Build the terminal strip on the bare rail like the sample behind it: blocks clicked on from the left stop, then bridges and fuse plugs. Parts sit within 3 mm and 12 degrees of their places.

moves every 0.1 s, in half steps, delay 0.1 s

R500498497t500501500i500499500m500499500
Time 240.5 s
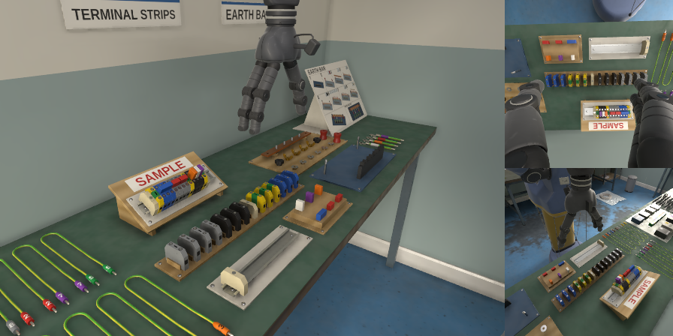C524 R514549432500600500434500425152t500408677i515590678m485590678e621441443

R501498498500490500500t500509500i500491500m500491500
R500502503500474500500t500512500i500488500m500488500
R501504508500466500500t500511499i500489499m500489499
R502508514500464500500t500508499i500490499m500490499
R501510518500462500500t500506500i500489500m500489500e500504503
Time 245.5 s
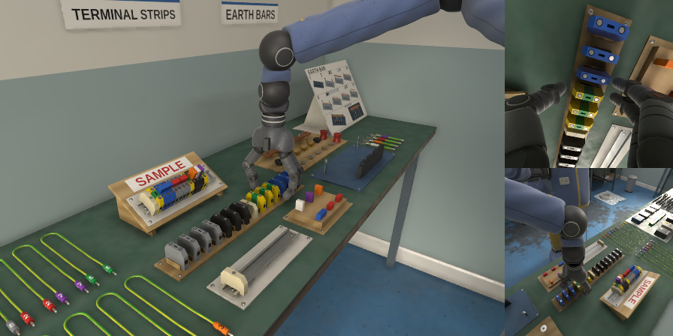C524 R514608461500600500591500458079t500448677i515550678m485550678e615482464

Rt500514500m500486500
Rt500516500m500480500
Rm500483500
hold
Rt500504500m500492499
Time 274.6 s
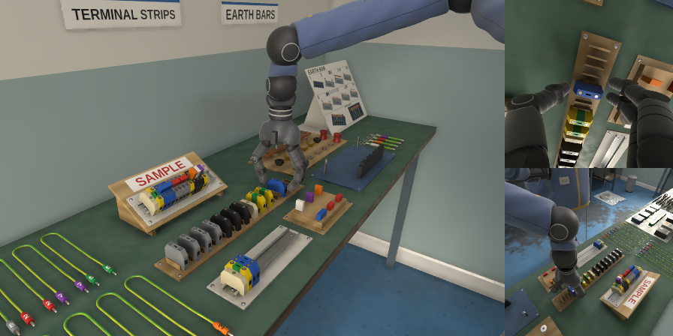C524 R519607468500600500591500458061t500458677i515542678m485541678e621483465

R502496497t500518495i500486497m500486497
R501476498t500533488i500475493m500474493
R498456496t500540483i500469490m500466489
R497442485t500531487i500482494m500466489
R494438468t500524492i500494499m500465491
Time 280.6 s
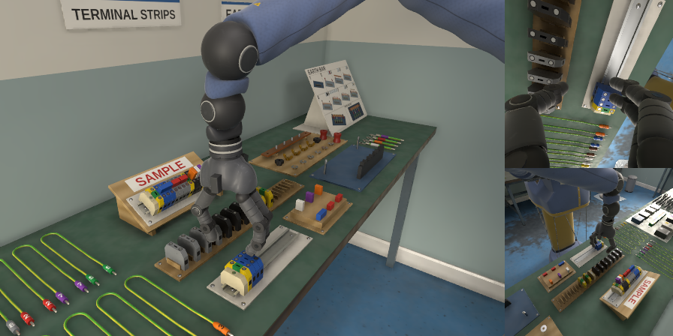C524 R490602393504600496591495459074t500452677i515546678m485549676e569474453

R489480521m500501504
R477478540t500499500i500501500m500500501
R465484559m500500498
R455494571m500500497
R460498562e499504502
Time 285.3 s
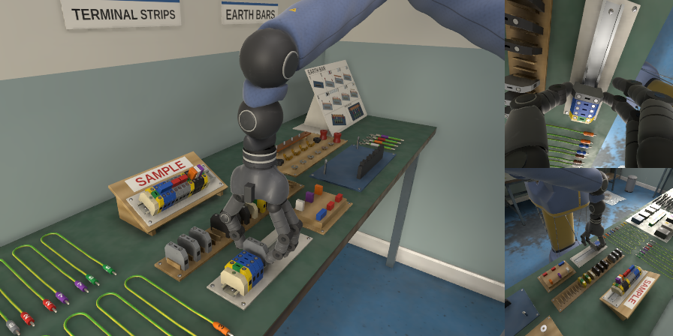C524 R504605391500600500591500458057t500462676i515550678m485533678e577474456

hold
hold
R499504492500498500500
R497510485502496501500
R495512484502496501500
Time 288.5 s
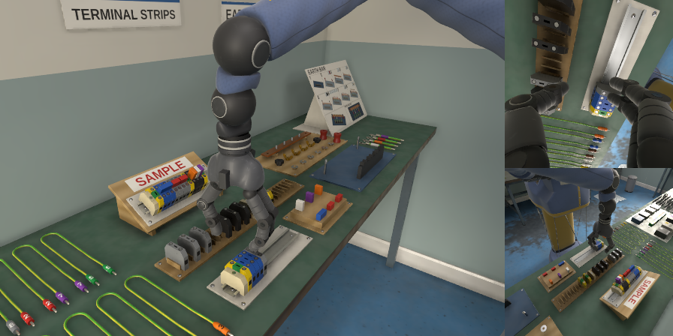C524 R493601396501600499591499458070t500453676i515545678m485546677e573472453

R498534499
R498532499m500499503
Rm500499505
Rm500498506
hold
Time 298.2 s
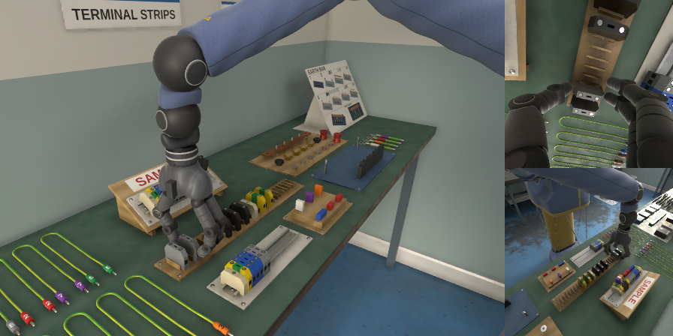C524 R468608399500600499591499458056t500460677i515539678m485538678e554478448

R500478497t500532489i500476493m500475493
R500462497t500537485i500472491m500468490e511476496
R510444497t500528489i500485495m500469490
R524438496t500521493i500496500m500468492
R546450495t500513497i500505504m500471494
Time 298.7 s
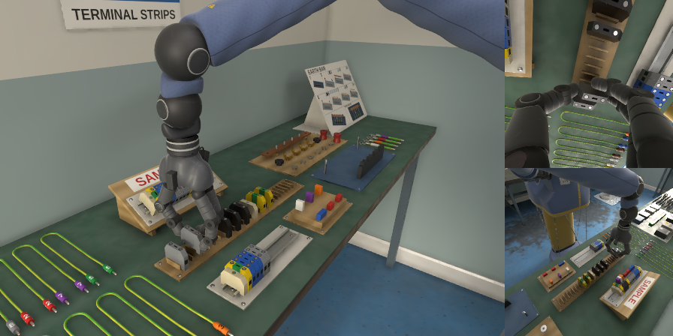C524 R469601399500600500591500458032t500473674i515511670m485543679e557473447

R569472493500500500500t500508499i500509504m500475495
R587486492t500503500i500512504m500480497e567492524
R599496490t500502500i500512503m500485497e572496525
R599498490t500502500i500509503m500487498e573502526
R591504490t500502499i500507501m500489498e567508524
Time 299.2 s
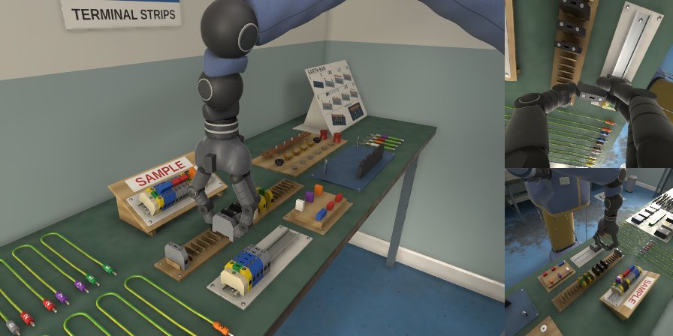C524 R489594398499600500591501458041t500467676i515523676m485539679e574468452

R573518491m500491499e550516521
R553534493t500502499i500503500e527526518
R529542495t500504499i500501500m500490498e506532515
R510542497t500508499i500498500m500488498e496532512
R502526497t500513497i500494499m500485497
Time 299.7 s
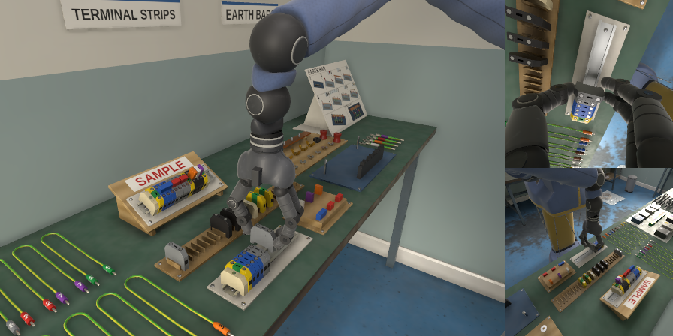C524 R507601396500600500591500458047t500464677i515530677m485537679e585472457

R501508496t500515496i500493498m500484496
Rt500513497i500496499m500485497
Rt500509498i500501500m500487497
Rt500506499i500504501m500489498
Rt500504499i500505501m500490498
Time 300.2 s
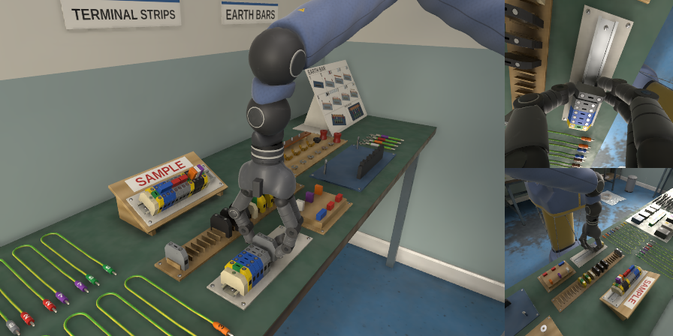C524 R507605396500600500591500458042t500466676i515524676m485538679e584474458

R500500497t500503499i500505501m500491498
R495504494500498497500i500503501
R490508487501496496500t500506499i500500501m500489498
R490510487501498496500t500510498i500496499m500487497
R493508490t500514497i500493499m500484497
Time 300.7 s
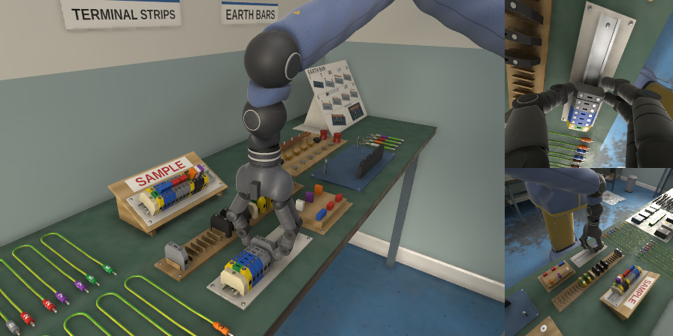C524 R506606395502600500591498459047t500464677i515530677m485537679e580475457

R496506495t500513497i500495499m500485497
R500504497t500510498i500499500m500487498
Rt500506498i500503500m500488497
Rt500504499i500504501m500490498
Rt500503499i500505501m500491498
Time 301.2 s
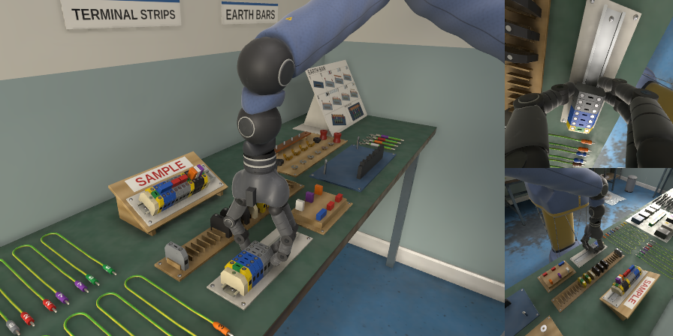C524 R505608394503600500591497459043t500466677i515525677m485538679e577476457

R500500497
Rt500503500i500501500m500493499
R501502498t500501500i500499500m500498500
Rt500499500m500501500
R500498497t500498500i500501500m500502500
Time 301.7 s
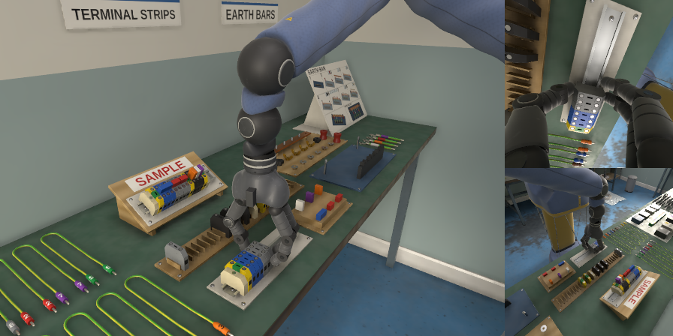C524 R505609394503600500591497459047t500464677i515529677m485538679e577476457

R498490499t500497500i500503500m500503500
R497468500t500496500i500505500m500504500
R492448504502500501500t500490500i500515501m500510500e519470495
R476450514500502503500m500507500e518472493
R463464525500502503500i500511500m500503499
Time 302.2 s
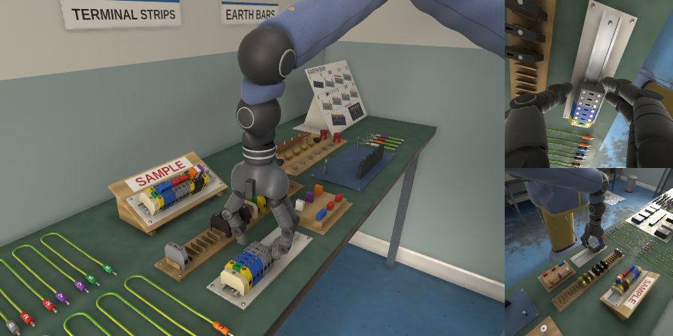C524 R504603395502600500591498459058t500459677i515535678m485543679e580473456

R463488525500502503500
R473510519
R484520511i500501500
R494522501
R500526497
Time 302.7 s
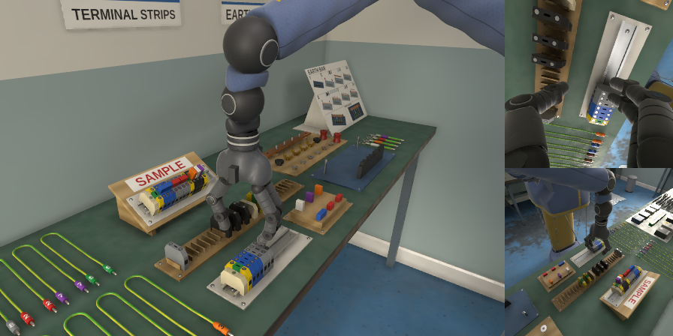C524 R496601401501600499591499458071t500453677i515546678m485546677e579473456

R500532497m500499502
R498532499
Rm500498505
R498528499507502508500
Rm500497506
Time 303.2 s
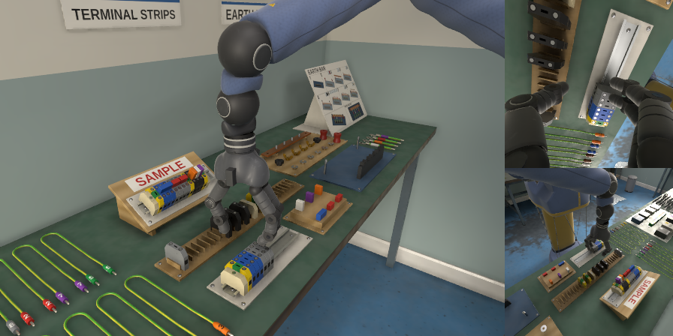C524 R496602401504600497591495459072t500453677i515546678m485548674e578475456

R501524496t500495500i500505500m500501506
R499506494m500501506e506500502
R494488495m500502506e508484496
R476482489m500502504
R455480480m500501501
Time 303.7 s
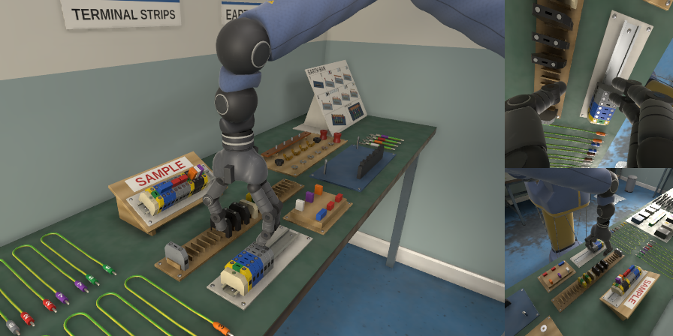C524 R495601401503600497591496458079t500449677i515550678m485550680e577473455

R430484476m500500498
R411492474m500500497
R405498472m500500497e419502468
R410498473e426500465
R429498478
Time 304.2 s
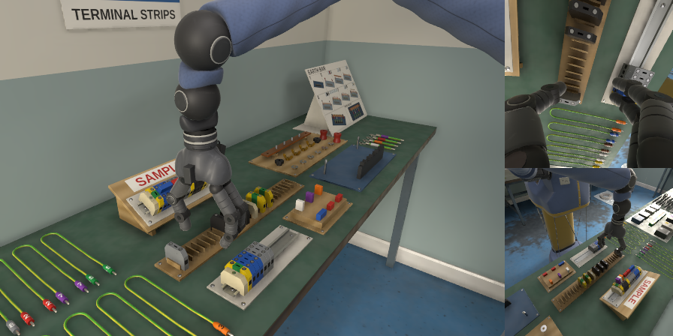C524 R475598396501600500591499458080t500448677i515551678m485550679e560471448

R451498485
R476498492
R494502495
hold
R501500498
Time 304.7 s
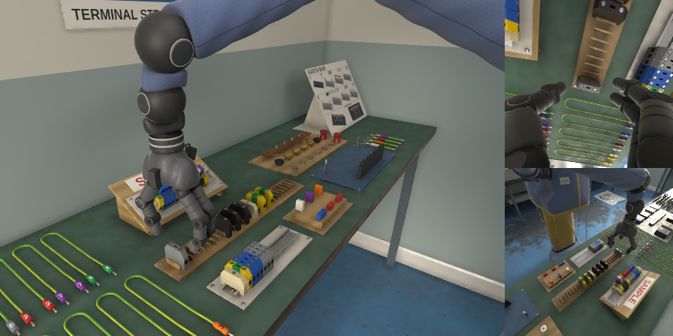C524 R463599393500600500591500458080t500448677i515551678m485551678e550472443

hold
hold
R500524497t500504500i500496500m500496500
R501550498t500512500i500488500m500488500
R501544498t500512500i500488500m500488500
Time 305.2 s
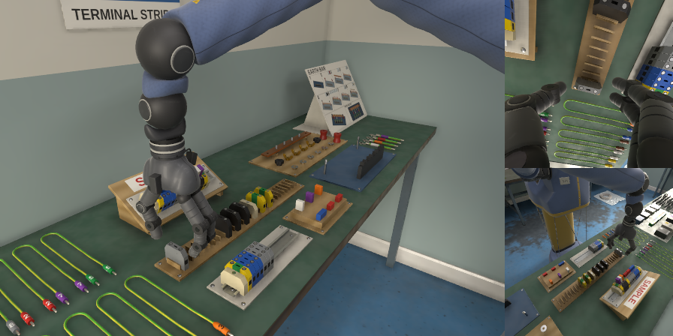C524 R463603393500600500591500458076t500450677i515549678m485549678e550473444

R500524497t500512500i500488500m500488500
R500508497t500504499i500497500m500497500
R502498497t500518495i500486497m500486497
R502482497t500502500i500499500m500499500
R501464498t500515497i500489498m500486497e510478497
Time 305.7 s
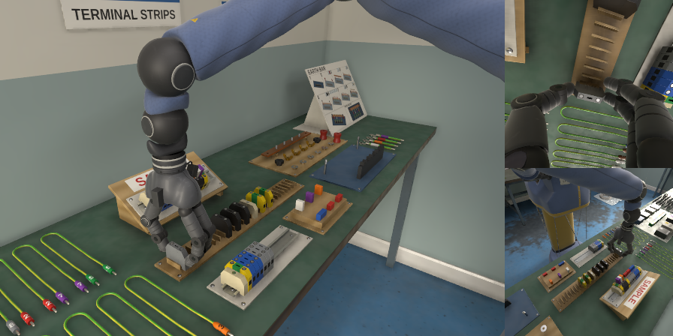C524 R464608393500600500591500458047t500465676i515532677m485538678e548478445

R507446500t500527491i500483495m500474493e520466497
R518436499t500531488i500479493m500471491e532464502
R539448502t500526491i500487497m500472493e544474511
R561468506t500518495i500499501m500474494e555484520
R581486510t500510498i500507504m500477496e568494530
